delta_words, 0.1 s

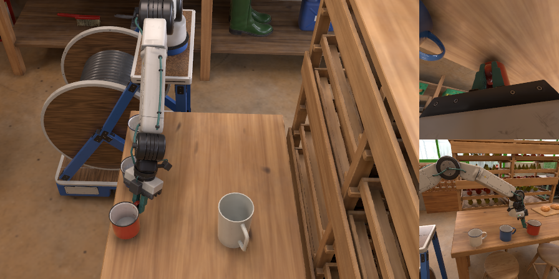R -184 1191 831, -19 94 -28, 82 0 -57, 13. Camera 2012, 2 73 69, 100 -3 0

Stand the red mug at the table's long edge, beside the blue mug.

R down 8 tipleft 1 close 13
